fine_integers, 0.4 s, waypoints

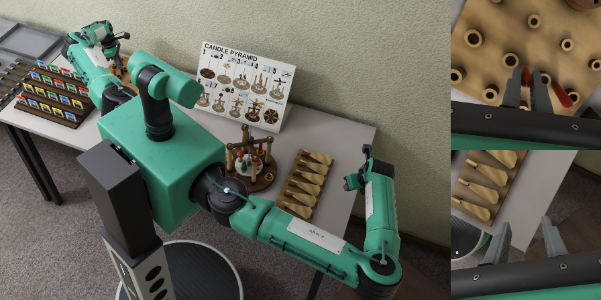R 526 -380 215, 21 35 -91, 85 -52 0, 40. L 420 853 65, 14 -15 -98, -71 -71 0, 12. Base. Camera -389 -718 1473, 44 46 -77, 72 -70 -1
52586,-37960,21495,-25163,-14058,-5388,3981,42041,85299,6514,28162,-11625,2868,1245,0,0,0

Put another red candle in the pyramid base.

52579,-37963,21497,-25164,-14059,-5387,3981,42065,84721,11257,28162,-11619,2879,31,4,-4,-5
